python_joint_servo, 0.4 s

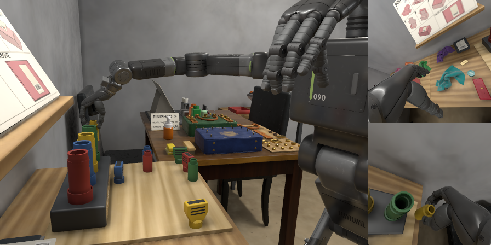R joints 90 68 -95 62 68 -55 44, 546 -626 186, 1 0 -100, 77 -64 0, 28, tips 16 24 124, 24 67 125, 6 66 126, -10 40 60, -21 39 55. L joints 99 42 -64 110 71 -102 61, 467 160 406, 0 0 -100, -100 0 0, 96, tips 15 12 123, 21 -106 124, 4 -106 125, -13 -107 122, -28 -104 102. Torso joints 335. Base. Camera 821 406 434, -54 -81 -22, -84 55 2
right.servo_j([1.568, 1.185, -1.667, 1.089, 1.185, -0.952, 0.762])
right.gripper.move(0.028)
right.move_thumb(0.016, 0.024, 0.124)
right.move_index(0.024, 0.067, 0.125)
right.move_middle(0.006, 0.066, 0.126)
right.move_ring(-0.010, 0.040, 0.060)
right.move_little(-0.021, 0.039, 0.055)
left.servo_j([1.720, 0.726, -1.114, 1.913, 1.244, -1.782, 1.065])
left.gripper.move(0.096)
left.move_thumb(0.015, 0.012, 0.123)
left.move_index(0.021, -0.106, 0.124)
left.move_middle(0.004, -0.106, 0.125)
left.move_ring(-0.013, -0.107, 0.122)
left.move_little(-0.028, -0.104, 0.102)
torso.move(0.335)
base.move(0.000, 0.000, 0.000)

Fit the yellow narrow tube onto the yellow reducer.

right.servo_j([1.723, 1.146, -1.580, 1.119, 1.156, -1.193, 0.725])
right.gripper.move(0.013)
right.move_thumb(0.017, 0.053, 0.115)
right.move_index(0.022, 0.054, 0.121)
right.move_middle(0.005, 0.051, 0.120)
right.move_ring(-0.010, 0.041, 0.057)
right.move_little(-0.021, 0.040, 0.053)
left.servo_j([1.719, 0.726, -1.115, 1.913, 1.243, -1.781, 1.065])
